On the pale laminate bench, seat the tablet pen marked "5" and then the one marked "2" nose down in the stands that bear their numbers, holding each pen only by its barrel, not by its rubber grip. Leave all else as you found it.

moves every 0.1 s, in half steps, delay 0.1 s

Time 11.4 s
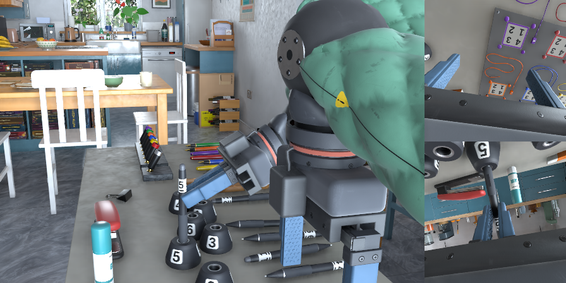C515 R489561398414547481522500402011e577475513 L523559337500600500522500402110e577550233

hold
hold
hold
hold
hold
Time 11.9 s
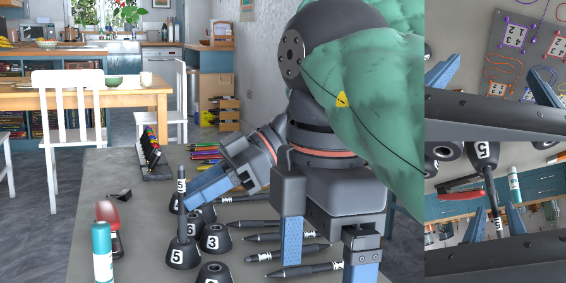C515 R489561398414548481522500402032e577475513 L523559337500600500522500402110e577550233

R508496502
R518492503
R529486506
R542480506
R544478506
R531482506
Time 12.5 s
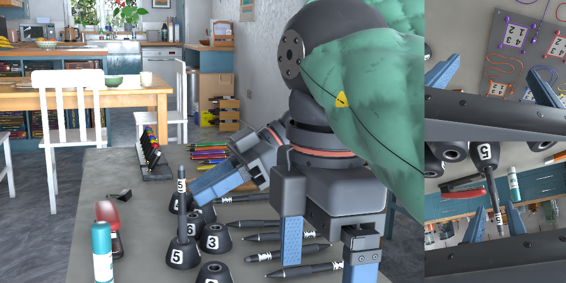C515 R494559399414548481522500402032e580475516 L523559337500600500522500402110e577550233

R518488503
hold
hold
hold
R502496498
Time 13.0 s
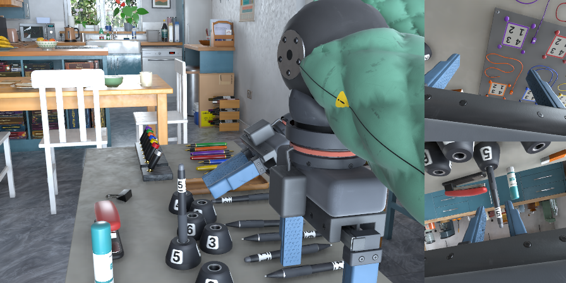C515 R498557400414548481522500402032e583475518 L523559337500600500522500402110e577551233

hold
hold
R503496496
hold
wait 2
R504496509502500492500
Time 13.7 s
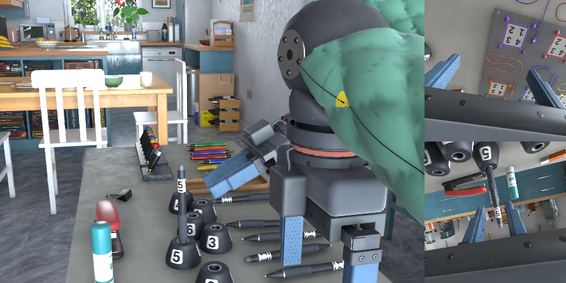C515 R498557400414548481522500402032e583475518 L523559337500600500522500402110e577550233

R506498520503500484500
R512500535505500474500
R515504550506502467500
R515502560507502463500
R516504564508502461500
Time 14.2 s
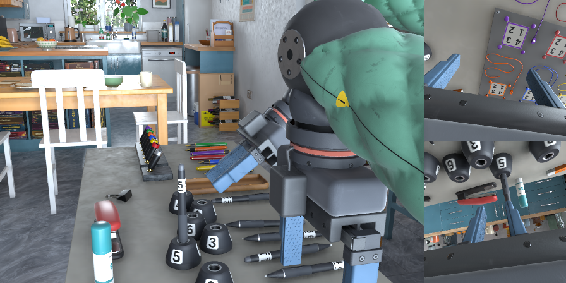C515 R500558409425564483521500402032e590470521 L523559337500600500522500402110e577550233

R518504565510500461500
R518504565510502461500
R520504565510502459500
R520506567510502459500
R520508567508502459500
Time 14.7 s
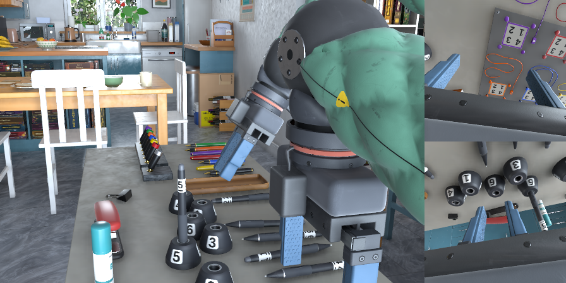C515 R504560425451587489521499402032e602458521 L523559337500600500522500402110e577551233

R520510567508502459500
R522512567510500459500
R522512563510500461500
R522516563510502459500
R522522563510502459500
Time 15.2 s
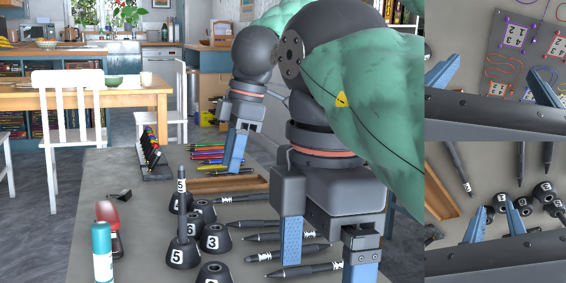C515 R509563442483599495520499402032e605460524 L523559337500600500522500402110e577551233

R521530559510502459500
R518534552510500461500
R515536538509500463500
R513534525508500467500
R510526510506502479500
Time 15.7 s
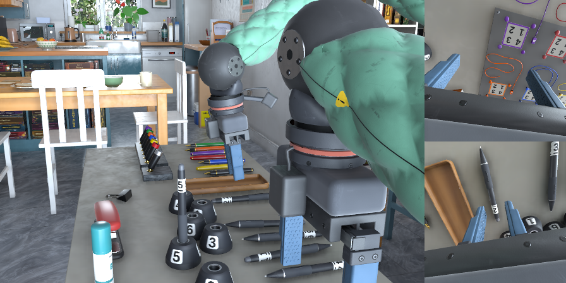C515 R513572455518598503518500402032e598463522 L523559337500600500522500402110e577551233

R507514503502502490500
R506504501501500496500
hold
hold
hold
R500506500
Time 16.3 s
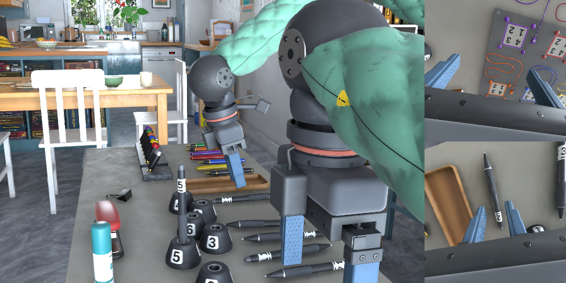C515 R514575456525597504518500402032e593463519 L523559337500600500522500402110e577550233

R502518500
R502530500
R502536498
R502532498
R502520498
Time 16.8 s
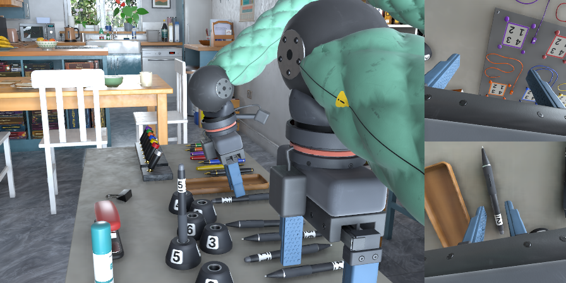C515 R514582456526597505518500402032e590466518 L523559337500600500522500402110e577551233

hold
R504500499
R504496501500500500468
R502496500
hold
